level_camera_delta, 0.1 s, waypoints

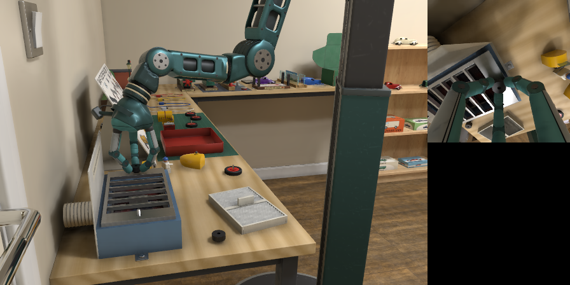R -184 315 815, 0 100 0, 72 0 69, 21, tips 0 -18 152, 17 10 152, -16 9 151. Base. Camera 401, 0 30 95, 100 0 0

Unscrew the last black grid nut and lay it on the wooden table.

R500500500500493500484t500507496i488493493m510494495 B499500500
